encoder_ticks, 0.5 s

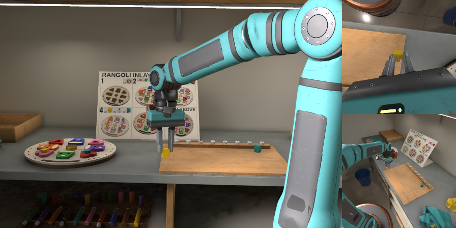R joints -62 -10 119 0 70 20, 289 419 66, 0 0 -100, -66 75 0, 23. Camera -779 -64 404, 90 39 -19, 40 -92 2
1348,1938,3407,2047,2845,2275,23

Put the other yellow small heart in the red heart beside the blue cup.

1275,2097,3226,2046,2871,2388,22
